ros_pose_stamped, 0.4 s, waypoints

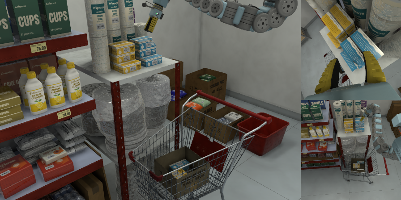R 811 175 1483, 18 45 -87, 84 -54 -11, 65. Base. Camera -360 1509 1840, 60 -68 -42, -76 -65 -3
pose: {position: {x: 0.8114, y: 0.1753, z: 1.4827}, orientation: {x: -0.856, y: -0.452, z: -0.190, w: 0.163}}
gripper: {position: 0.0654}
base: {forward: 0.0000, left: 0.0000, turn_left: 0.000}

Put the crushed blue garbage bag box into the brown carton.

pose: {position: {x: 0.8254, y: 0.2030, z: 1.4712}, orientation: {x: -0.716, y: -0.594, z: -0.282, w: 0.235}}
gripper: {position: 0.0567}
base: {forward: 0.0000, left: -0.0001, turn_left: 0.000}
